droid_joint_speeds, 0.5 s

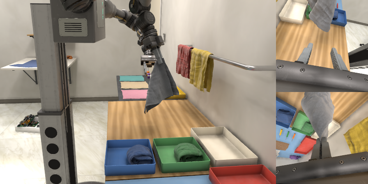R joints 118 -17 -123 121 -69 -2 76, 423 -57 372, 36 -27 -89, 58 81 -1, 3. L joints 74 60 -113 118 -19 10 49, 394 188 270, 3 -78 -62, -100 -4 0, 50. Torso joints 941. Base. Camera 300 -1165 537, 1 96 -28, 100 -1 1

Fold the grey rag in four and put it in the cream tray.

[-0.01, 0.13, 0.00, 0.19, 0.09, -0.33, -0.49, 1.00, -0.04, -0.04, 0.01, -0.03, 0.04, 0.03, -0.03, 0.54, 0.000, 0.000, 0.000, 0.000]
